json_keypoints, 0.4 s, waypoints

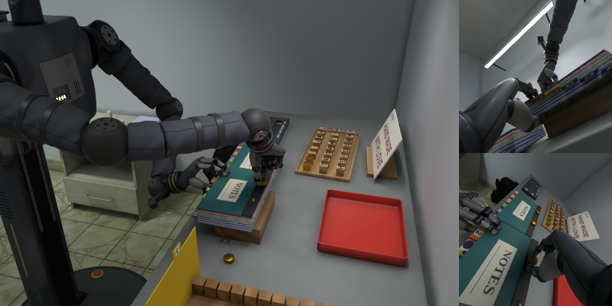R 619 84 891, 0 0 -100, 8 100 0, 11, tips 15 29 124, 15 64 125, 6 45 63, -10 43 56, -22 42 51. L 501 114 848, 99 2 -17, -17 -1 -99, 34, tips 15 -21 124, 24 -71 125, 7 -71 125, -11 -43 55, -22 -42 51. Base. Camera 846 -816 1433, -29 84 -45, 95 32 -2
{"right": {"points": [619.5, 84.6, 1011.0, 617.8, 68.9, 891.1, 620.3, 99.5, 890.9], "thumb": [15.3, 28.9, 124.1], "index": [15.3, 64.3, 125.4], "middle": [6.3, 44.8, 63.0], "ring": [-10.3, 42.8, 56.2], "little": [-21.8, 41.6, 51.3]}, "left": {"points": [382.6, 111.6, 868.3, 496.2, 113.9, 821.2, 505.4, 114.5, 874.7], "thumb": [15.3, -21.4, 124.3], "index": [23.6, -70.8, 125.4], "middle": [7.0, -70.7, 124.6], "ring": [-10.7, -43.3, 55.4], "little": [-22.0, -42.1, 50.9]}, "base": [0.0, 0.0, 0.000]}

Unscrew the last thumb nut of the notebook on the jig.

{"right": {"points": [619.6, 84.5, 1010.8, 618.0, 68.2, 890.9, 620.4, 99.7, 890.7], "thumb": [15.1, 27.7, 123.9], "index": [15.3, 66.3, 125.4], "middle": [6.2, 44.3, 62.9], "ring": [-10.2, 42.7, 55.6], "little": [-21.3, 41.3, 51.8]}, "left": {"points": [381.6, 111.8, 869.5, 496.3, 114.2, 829.1, 503.1, 114.7, 867.7], "thumb": [20.3, -67.4, 104.3], "index": [21.3, -48.7, 118.4], "middle": [6.0, -51.0, 117.0], "ring": [-10.0, -43.7, 54.9], "little": [-21.5, -42.1, 50.9]}}
